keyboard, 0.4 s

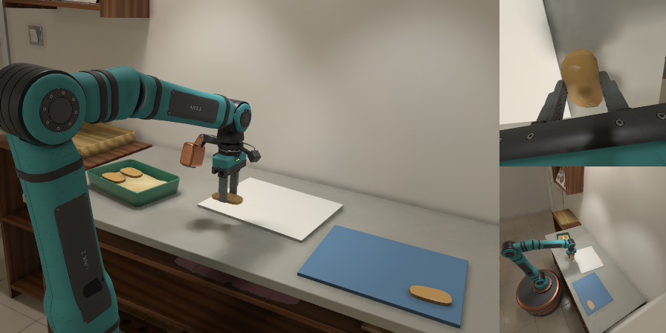R -26 501 1173, 1 100 -1, -45 -1 -89, 46. Camera 600, 2 33 94, 100 -7 0

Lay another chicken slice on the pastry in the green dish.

> a72 w61 e3 x2
